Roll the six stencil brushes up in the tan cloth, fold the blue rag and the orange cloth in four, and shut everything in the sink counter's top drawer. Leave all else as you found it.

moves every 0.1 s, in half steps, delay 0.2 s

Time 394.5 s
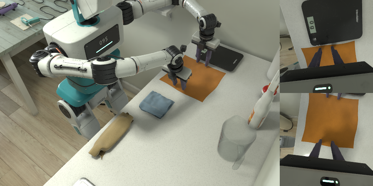C547 R538728469521594527577501437040e461649413 L573728511507599509577500437040e540664575

hold
hold
R500500500
hold
L497502500
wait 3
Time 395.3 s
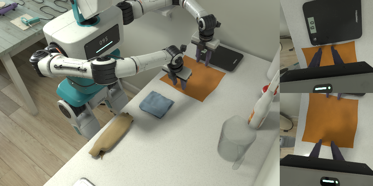C547 R538727469521594527577501437040e461649413 L573728511508599511577501437040e541664574

Le499492501
Le499478499
Le497472500
Le498470496
Le497470497
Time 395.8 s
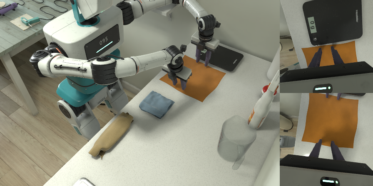C547 R538727469521594527578501437040e461649413 L573728511508599511577501437040e541662574

Le497468494
Le496468496
Le495464493
Le494462492
Le493458490
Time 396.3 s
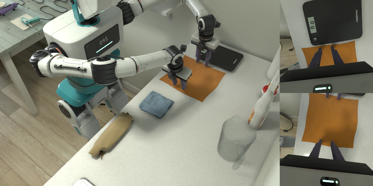C547 R538727469521594527578501437040e461649413 L573728511508599511578501437040e540653573

Le492460488
Le492458482
Le492466488
hold
hold
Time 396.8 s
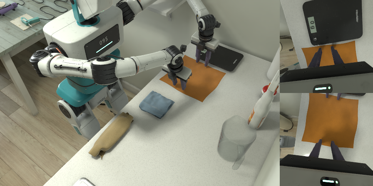C547 R538727469521594527578501437040e461649413 L573728511508599511577501437040e538642570

hold
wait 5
R500504500 L501504501
R500508500 L501508501e503510503
R500512500 L501510501e504516504
R500512500 L501512501e504516504
